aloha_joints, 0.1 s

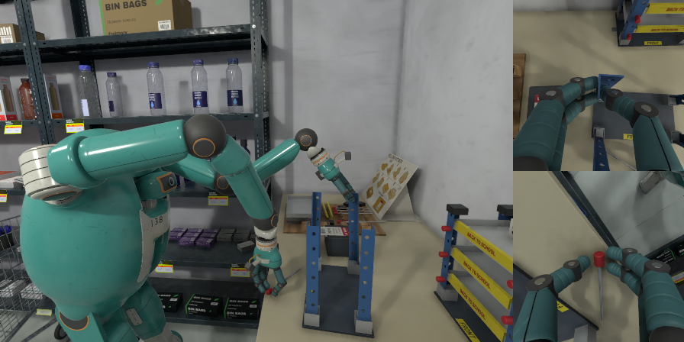R joints 115 20 -136 85 -48 28 93, 464 -28 18, 3 10 -99, -81 59 4, 20, tips 0 -19 146, 12 18 147, -12 18 146. L joints 78 -3 23 60 -12 -86 87, 724 106 255, 60 -8 -80, -14 -99 -1, 0, tips 0 6 144, 12 -6 145, -12 -6 146. Torso joints 480. Base. Camera 507 -781 539, -9 97 -21, 100 8 -3
[1.357, -0.057, 0.393, 1.055, -0.208, -1.508, 1.514, 0.00, 0.000, 0.006, 0.144, 0.012, -0.006, 0.145, -0.012, -0.006, 0.146, 2.007, 0.346, -2.373, 1.485, -0.846, 0.497, 1.619, 0.16, 0.000, -0.019, 0.146, 0.012, 0.018, 0.147, -0.012, 0.018, 0.146, 0.480, 0.000, 0.000, 0.000]

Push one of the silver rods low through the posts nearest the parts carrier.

[1.346, -0.059, 0.393, 1.060, -0.207, -1.521, 1.510, 0.00, 0.000, -0.017, 0.130, 0.012, 0.012, 0.136, -0.012, 0.012, 0.136, 2.008, 0.342, -2.374, 1.484, -0.847, 0.495, 1.621, 0.15, 0.000, -0.017, 0.145, 0.012, 0.016, 0.147, -0.012, 0.015, 0.146, 0.480, 0.000, 0.000, 0.000]
